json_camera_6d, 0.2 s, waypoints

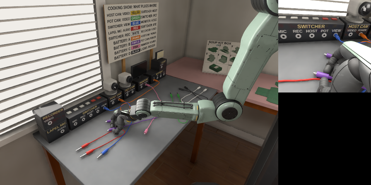R -141 203 948, -45 85 28, -34 -46 82, 2, tips 23 40 129, 24 71 131, 8 52 89, -13 48 79. Base. Camera 635, 1 -88 -48
{"arm": {"position": [-0.141, 0.203, 0.948], "rotation": [-0.825, -0.275, -0.493, -0.340, -0.456, 0.823], "gripper": 0.002, "thumb": [0.023, 0.040, 0.129], "index": [0.024, 0.071, 0.131], "middle": [0.008, 0.052, 0.089], "ring": [-0.013, 0.048, 0.079]}, "base": [0.000, 0.000, 0.000]}

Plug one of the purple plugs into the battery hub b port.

{"arm": {"position": [-0.141, 0.192, 0.942], "rotation": [-0.825, -0.274, -0.493, -0.340, -0.456, 0.822], "gripper": 0.000, "thumb": [0.024, 0.059, 0.119], "index": [0.028, 0.050, 0.120], "middle": [0.008, 0.052, 0.083], "ring": [-0.013, 0.048, 0.074]}, "base": [-0.001, 0.000, 0.000]}
